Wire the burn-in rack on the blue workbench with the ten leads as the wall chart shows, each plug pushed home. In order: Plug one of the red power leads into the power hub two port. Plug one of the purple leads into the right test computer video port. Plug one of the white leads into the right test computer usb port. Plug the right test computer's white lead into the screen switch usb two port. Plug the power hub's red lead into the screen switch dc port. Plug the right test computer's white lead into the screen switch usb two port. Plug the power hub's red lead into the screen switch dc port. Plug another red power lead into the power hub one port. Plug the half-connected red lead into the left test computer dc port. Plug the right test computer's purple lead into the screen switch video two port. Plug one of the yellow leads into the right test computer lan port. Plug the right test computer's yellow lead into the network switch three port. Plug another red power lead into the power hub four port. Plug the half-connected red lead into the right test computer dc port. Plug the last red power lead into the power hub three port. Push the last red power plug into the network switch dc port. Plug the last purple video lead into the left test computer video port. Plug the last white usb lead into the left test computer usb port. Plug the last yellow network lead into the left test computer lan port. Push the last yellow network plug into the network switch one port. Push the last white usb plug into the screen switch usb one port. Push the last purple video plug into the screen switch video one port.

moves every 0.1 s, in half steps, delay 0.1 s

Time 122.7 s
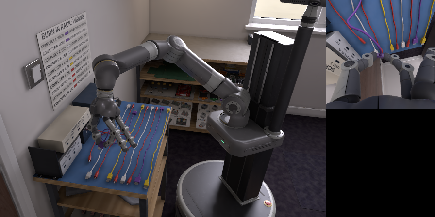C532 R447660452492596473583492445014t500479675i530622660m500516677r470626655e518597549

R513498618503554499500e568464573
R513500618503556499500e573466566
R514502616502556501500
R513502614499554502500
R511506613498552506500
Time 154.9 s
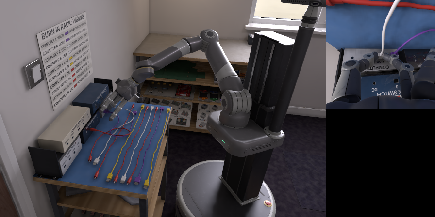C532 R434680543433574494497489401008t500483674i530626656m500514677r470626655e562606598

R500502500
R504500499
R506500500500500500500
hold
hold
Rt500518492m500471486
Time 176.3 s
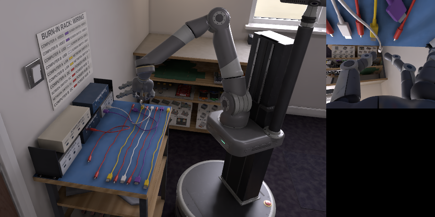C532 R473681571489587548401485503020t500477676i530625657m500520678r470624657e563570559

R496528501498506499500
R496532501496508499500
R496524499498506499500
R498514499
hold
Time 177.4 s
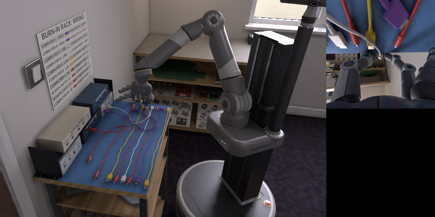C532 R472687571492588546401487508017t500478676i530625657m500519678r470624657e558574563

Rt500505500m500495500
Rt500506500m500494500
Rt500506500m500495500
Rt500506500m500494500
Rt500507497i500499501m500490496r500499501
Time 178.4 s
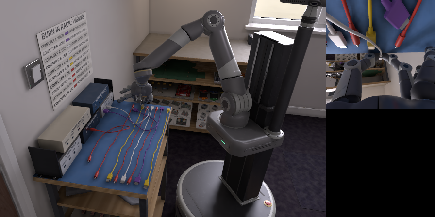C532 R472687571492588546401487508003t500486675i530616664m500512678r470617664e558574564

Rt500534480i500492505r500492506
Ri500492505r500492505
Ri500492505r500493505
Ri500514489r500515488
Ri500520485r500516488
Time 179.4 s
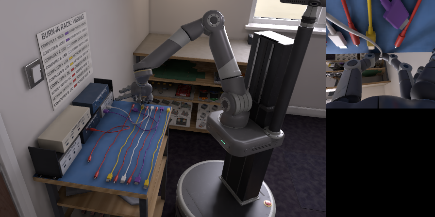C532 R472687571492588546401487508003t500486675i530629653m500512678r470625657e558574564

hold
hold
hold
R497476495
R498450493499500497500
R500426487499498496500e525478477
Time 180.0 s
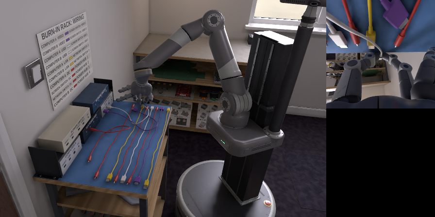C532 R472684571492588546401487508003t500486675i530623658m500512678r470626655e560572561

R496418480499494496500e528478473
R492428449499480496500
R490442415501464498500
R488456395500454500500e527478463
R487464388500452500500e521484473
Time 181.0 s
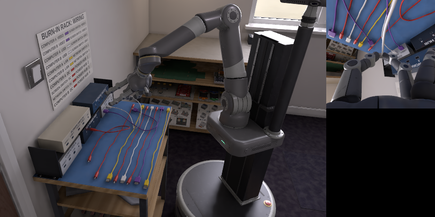C532 R465657524465588532419489442003t500486675i530623658m500512678r470626655e570564548

R484478383497448501500
R483480385497450501500
R483480387497450501500
R484482396497454501500
R485486411497460503500
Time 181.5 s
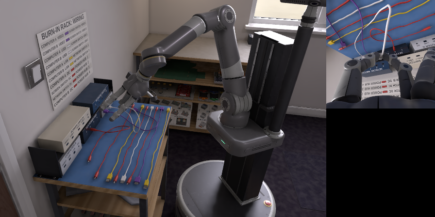C532 R461651491454588511455488411003t500486675i530623658m500512678r470626655e562566549

R489490433497468503500
R494494456497478501500
R496496480
R497498495498498499500
R500500500
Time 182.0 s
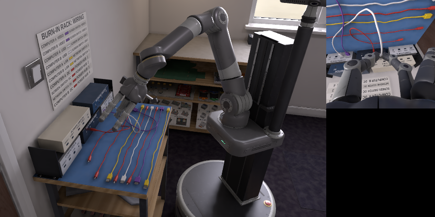C532 R459649478451587500475487404003t500486675i530623658m500512678r470626655e557568549

hold
R500500500499500502500
R496502499506500508500
R494504498512500515500
R495504496513498517500e516486470
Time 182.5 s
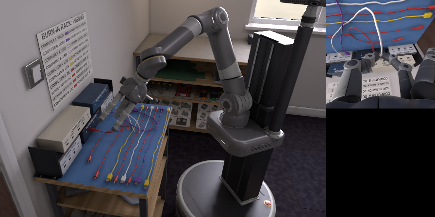C532 R458649478448585503476488404003t500486675i530623658m500512678r470626655e559567546

R494504500513498519500
R493504502511498518500
R494504498506498519500
R491502501501496517500
R491504503497496516500
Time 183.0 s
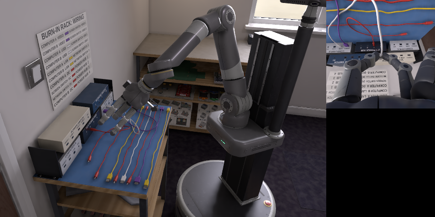C532 R456650477434575509479493403003t500486675i530623658m500512678r470626655e564563540

R491504501491496516500
R491504501485496514500
R488504504477496511500
R488506504473496510500
R491506503467494510500
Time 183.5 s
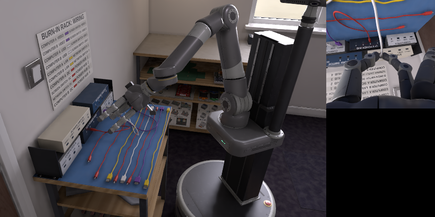C532 R452651478424565495484474405003t500486675i530623658m500512678r470626655e566565547

R489504503461494508500e487534584
R488504504458496507500e477548596
R488506504454498504500e474560599
R488506504456498504500e475564593
R488506504459498503500
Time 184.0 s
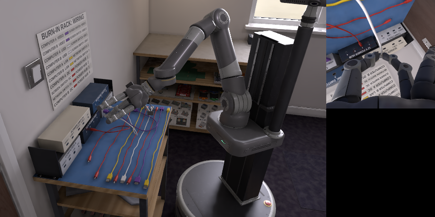C532 R449652478421555471489441420003t500486675i530623658m500512678r470626655e561578571

R491506503461498502500
R490504505461498504500
R491506503463498504500
R491506501463500503500
R491506501463500503500
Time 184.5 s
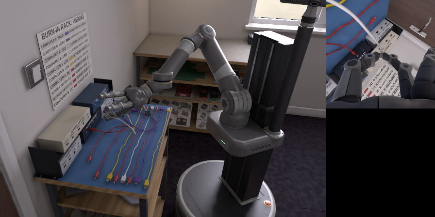C532 R447653479421538452492416446003t500486675i530623658m500512678r470626655e551607595

R491506501465500505500
R489506501465500505500
R492506499469498504500
R494506500477498505500
R496504501482500504500e492610510
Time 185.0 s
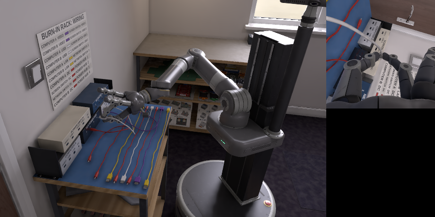C532 R444654479420519443495403475003t500486675i530623658m500512678r470626655e546642605

R494502500482500503500
R494502500482500503500e494646494
R496502499486500504500e493650483
R497506501491500503500
hold
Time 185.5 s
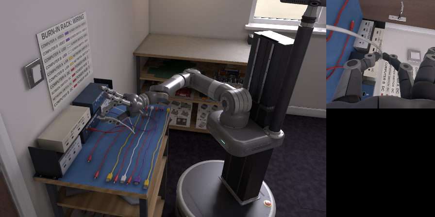C532 R443655479420508441497401490003t500486675i530623658m500512678r470626655e545673603

hold
hold
R492508499497502503500e496562480
R485514501494504504500e497608465
R485516501e499592466
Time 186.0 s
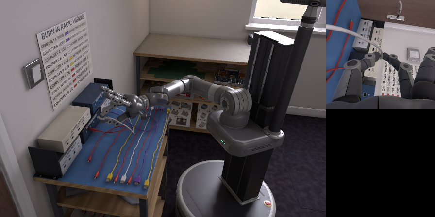C532 R441656479419505441499400491003t500486675i530624658m500512678r470626655e545685600

R494508500497502501500e501550479
Re501518492
hold
R500500500
hold
R500498500501502496500
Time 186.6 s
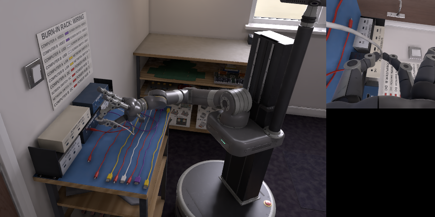C532 R440657479418504442500400493003t500486675i530624658m500512678r470626655e545691597

R501496496505504491500e481476500
R505492491508510482500
R507490485513516473500
R508486482518518466500e427378484
R509486480516520463500e427368472
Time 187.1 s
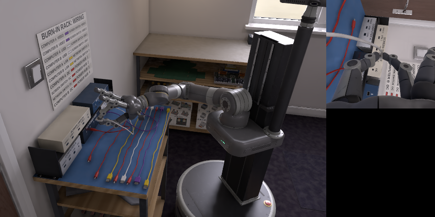C532 R441656477416522451483402486003t500486675i530624658m500512678r470626655e533672596

R509486478517522461500e431356460
R509484480520522460500
R509484478522522459500
R509484480520522460500
R509484480518522464500
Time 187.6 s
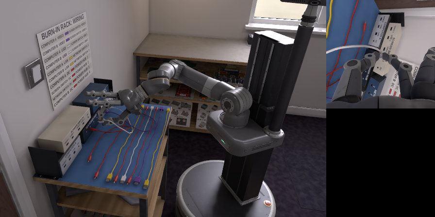C532 R443653472423559474445419478003t500486675i530624658m500512678r470626655e518634581

R505488485514516471500
R504492489509510480500e486456453
R501496496506506489500
hold
hold
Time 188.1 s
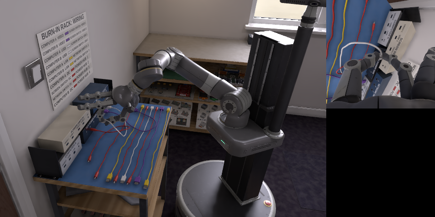C532 R445651469435575489428434478003t500486675i530624658m500512678r470626655e514622570

hold
hold
Re508486503
Re520462503
Re527450502
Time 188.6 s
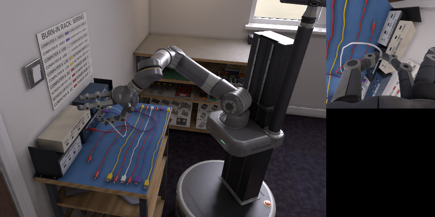C532 R445651469434575489428434478003t500486675i530624658m500512678r470626655e516618570

Re529448501
Re532446500
Re533448496
Re534448494
Re535448490
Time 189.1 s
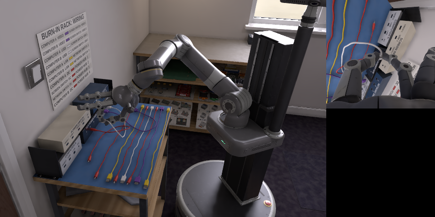C532 R445651469434575489428434478003t500486675i530624658m500512678r470626655e525603569

Re535448489
Re537450485
Re537450483
Re539452479
Re539452477
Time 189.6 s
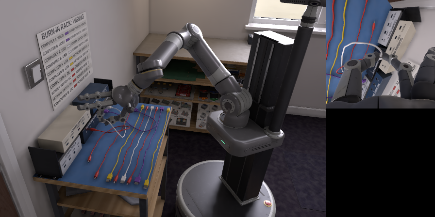C532 R445651469434575489428434478003t500486675i530624658m500512678r470626655e535588564

Re539454473
Re539456471
Re538458468
Re539460465
Re538462462
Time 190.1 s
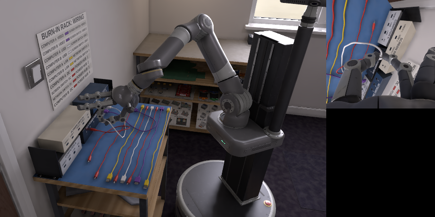C532 R445651469434575489428434478003t500486675i530624658m500512678r470626655e546576555

Re538464462
Re537466459
Re535470457
Re533472456
Re530476459
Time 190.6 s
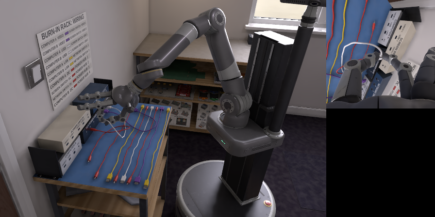C532 R445651469434575489428434478003t500486675i530624658m500512678r470626655e556567543

hold
hold
hold
hold
R500500500522476511500
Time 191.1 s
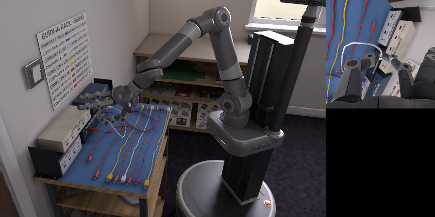C532 R445651469435575489428434478003t500486675i530624658m500512678r470626655e558565540

R500500500543452523500
R501500503546444526500
R501502504535446520500
R497504508511458510500
R495502509484472497500
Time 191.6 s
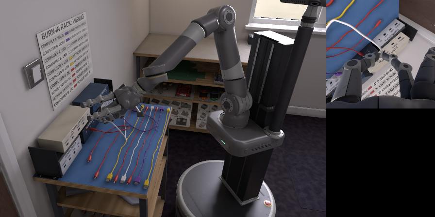C532 R445652470428566479462437432003t500486675i530624658m500512678r470626655e562565543

R494500511454488485500e477546608
R494500513432504475500e479556607
R497500509419514471500
R496504511415520470500
R496506513423518477500
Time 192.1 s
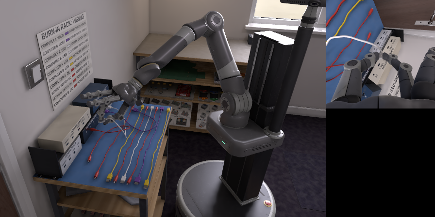C532 R444652472439555443446418479003t500486675i530624658m500512678r470626655e556581572

R499506508437512486500
R499506508453506495500
R499506510466504501500
R499508508479502512500
R499508510490500524500
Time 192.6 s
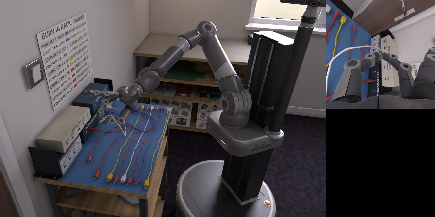C532 R443653474435528429447417517003t500486675i530624658m500512678r470626655e554592584

R501508509502500532500
R499506510513502536500
R499504508519504538500
R499504508522506537500
R499504508523508533500
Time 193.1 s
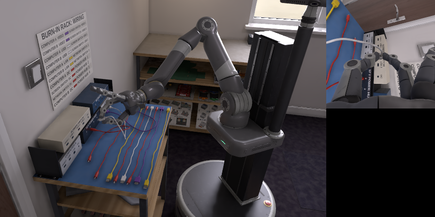C532 R443654477427515433475403506003t500486675i530624658m500512678r470626655e553584574

R500504506522510530500
R500504506520510528500
R501504504520508523500
R499502502512504515500
R500500500504502506500
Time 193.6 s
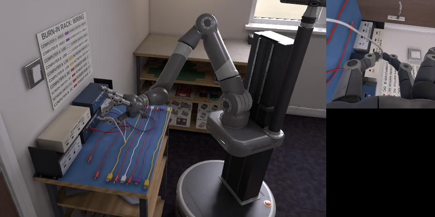C532 R443655479420508441498401489002t500486675i530624658m500512678r470626655e551579565

hold
hold
R485514501493502502500
R469528504487504506500
R461536504487504506500
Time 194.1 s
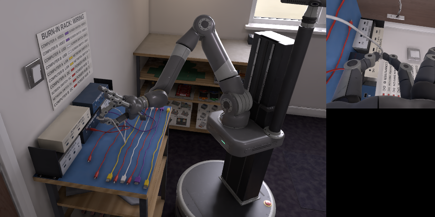C532 R439657479419503442501400494002t500486675i530624658m500512678r470626655e544585569

R464532501490502505500
R469528498492500504500
R473524499494500500500
R485512499
hold
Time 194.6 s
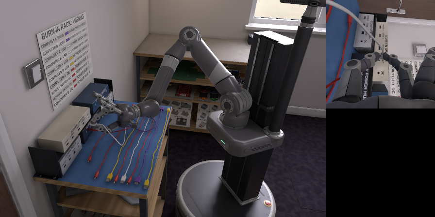C532 R431664479418497442503400501002t500486675i530624658m500512678r470626655e534597573

hold
hold
hold
R492500499494500504500
R485502501491500508500
R480504504492498506500
